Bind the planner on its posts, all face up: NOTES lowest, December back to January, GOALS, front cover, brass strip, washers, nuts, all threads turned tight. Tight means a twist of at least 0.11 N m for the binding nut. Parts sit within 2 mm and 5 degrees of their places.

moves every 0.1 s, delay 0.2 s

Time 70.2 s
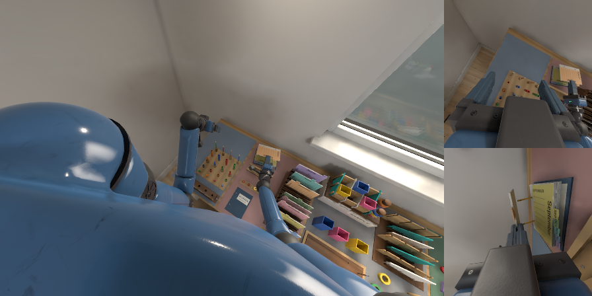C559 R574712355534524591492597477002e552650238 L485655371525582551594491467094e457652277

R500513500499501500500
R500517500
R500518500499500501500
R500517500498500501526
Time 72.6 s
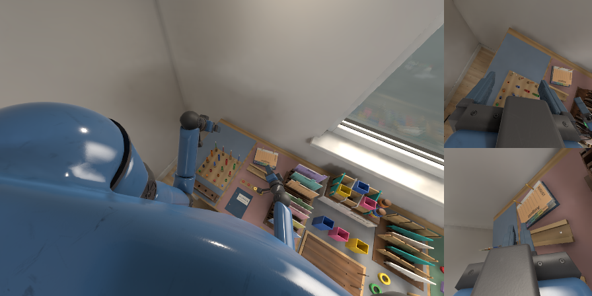C559 R569700331497550587572561467014e547652205 L485655371526582551594491467094e457652277

R518481463483469473500
R520484461482468474500
R523487460482467475500
R524490460481467477500
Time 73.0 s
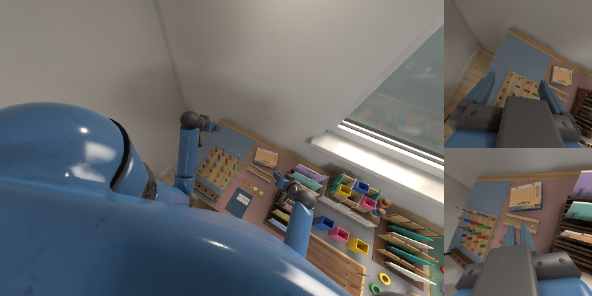C559 R575691314487574566598519498014e545652206 L485655371526582551594491467094e457652277

R524495460480467479500
R524499462480467481500
R522503465480468484500
R520506468480471487500
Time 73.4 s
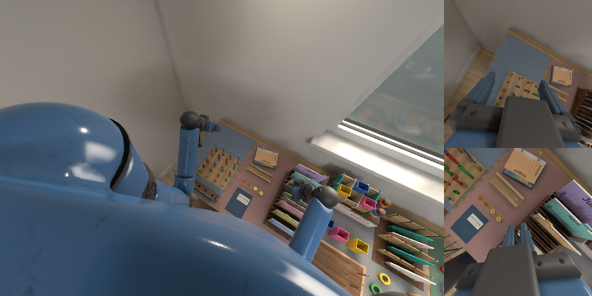C559 R585687295490593535589493545014e548653212 L485655371526582551594491467094e457652277

R517508473482476490500
R514509480486481493500
R508508490492489497500
R502506498
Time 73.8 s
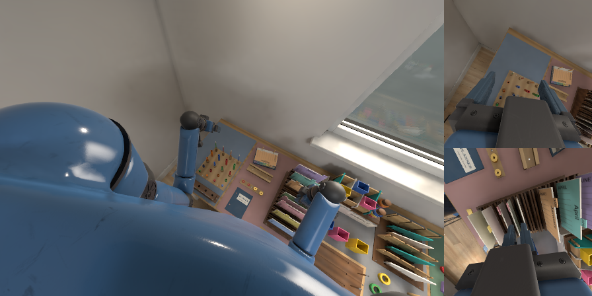C559 R593690282498600505562497578014e551653216 L485655371525582551594491467094e457652277

R500504500
R500501500500500499500
hold
hold
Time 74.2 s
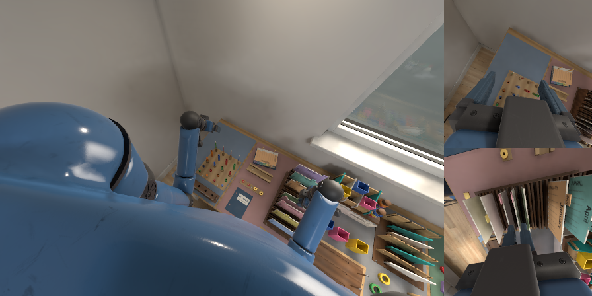C559 R595692280500600500557500582014e551653216 L485655371525582551594491467094e457652277

R500507501
R500514501
R500518500
R500519500
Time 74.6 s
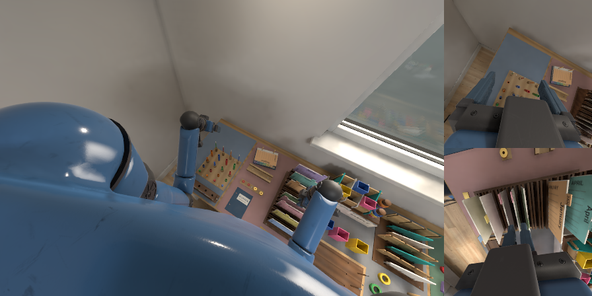C559 R595694280500600500557500582014e551653215 L485655371525582551594491467094e457652277

R499516500
R499510500500500500486
R500504500
hold
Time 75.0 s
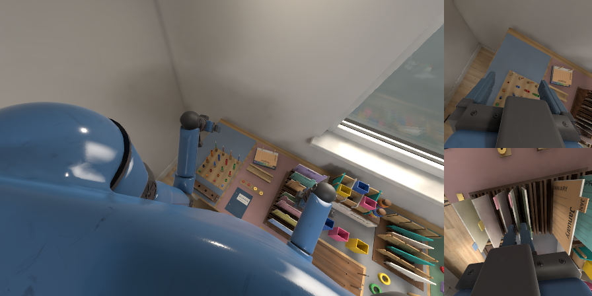C559 R594702280500600500557500582014e550653214 L485655371525582551594491467094e457652277

hold
hold
hold
hold
hold
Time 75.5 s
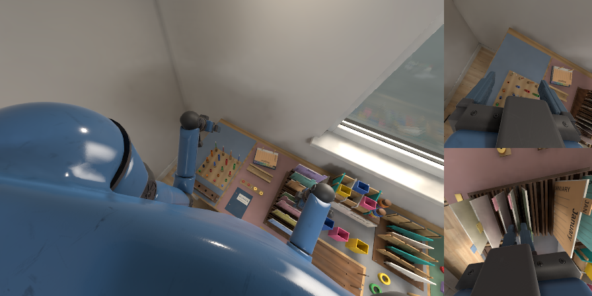C559 R595702280500600500557500582013e550653214 L485655371525582551594491467094e457652277

R500499500
R500494500
R500488500
R500482500
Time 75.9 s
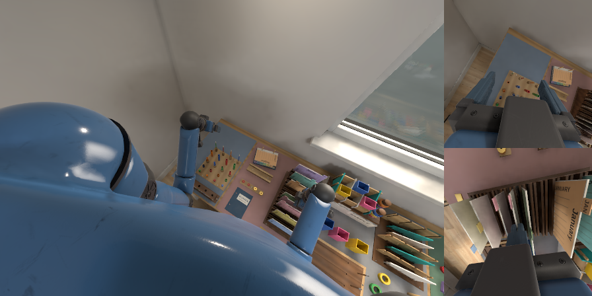C559 R595701280500600500557500582002e550653214 L485655371525582551594491467094e457652277

R498477501501500501500
R485476510505501506500
R472478520509504512500
R464479529511508518500
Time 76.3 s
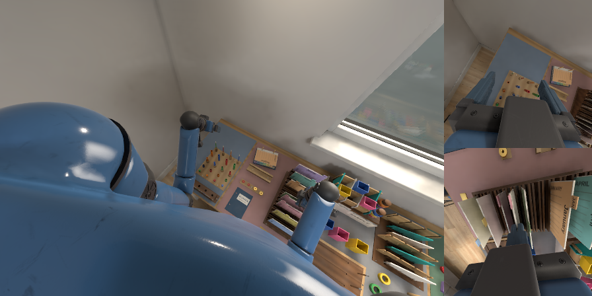C559 R593693281499600502557499582002e551653215 L485655371525582551594491467094e457652277

R461480535512513523500
R463485539513521526500
R467490541512529527500
R474496543512534527500
